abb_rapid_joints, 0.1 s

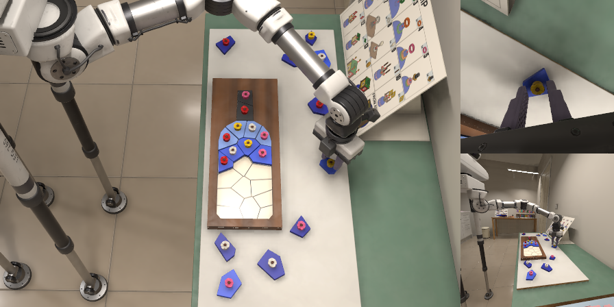R joints -35 96 109 78 80 73 -88, 839 -21 45, 0 1 -100, 74 -68 0, 28. Torso joints 619. Base. Camera 680 -727 1246, -6 50 -86, 99 11 0
MoveAbsJ [-34.7,96.4,109.1,78.0,79.6,73.0,-88.2], vmax, fine, tool0;
g_MoveTo 28.2;
Set_torso [619.1];
Set_base [0.0,0.0,0.0];

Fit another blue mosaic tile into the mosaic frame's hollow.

MoveAbsJ [-34.5,95.7,109.6,77.8,80.1,72.4,-88.2], vmax, fine, tool0;
Set_base [-0.2,0.1,0.0];
